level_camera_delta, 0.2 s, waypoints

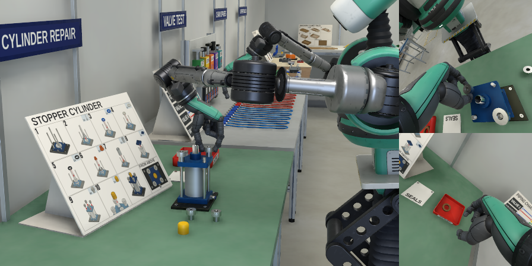R 116 294 1870, 0 100 0, -98 0 21, 22, tips 15 22 124, 15 73 126, 7 44 74, -10 40 66, -21 39 59. L 26 381 1523, 0 100 0, -100 0 -7, 10, tips 14 -29 124, 15 -64 126, 6 -45 62, -10 -43 56, -22 -41 51. Base. Camera 525, 0 22 98, 100 0 0

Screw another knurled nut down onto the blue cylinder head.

R500500499t500500500i500499500m500500500r500500499l500501499 L500495498501459500501t501502500i500499500m500500500r500500500l500500500 B500500500
